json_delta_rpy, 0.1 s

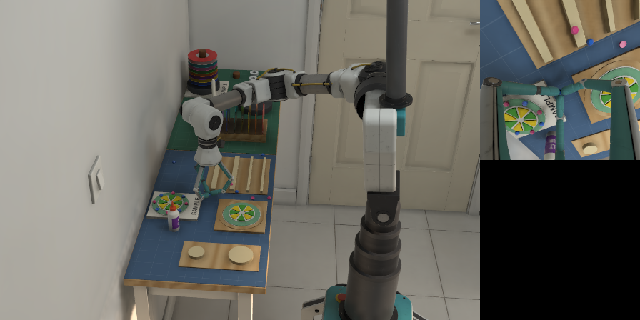R 549 -32 769, -2 8 -100, -67 74 7, 5, tips 0 -8 167, 8 5 167, -9 5 168. Base. Camera 109 1666 2099, 16 -81 -56, -98 -20 0

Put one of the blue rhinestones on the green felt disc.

{"arm": {"position": {"x": -4.3, "y": 1.4, "z": 0.2}, "rotation": {"roll": -0.1, "pitch": -0.6, "yaw": 7.9}, "grip": 0.00, "thumb": {"thumb_x": 0.0, "thumb_y": 1.0, "thumb_z": -1.0}, "index": {"index_x": -1.5, "index_y": -0.5, "index_z": -1.0}, "middle": {"middle_x": 1.0, "middle_y": -1.0, "middle_z": -1.0}}}
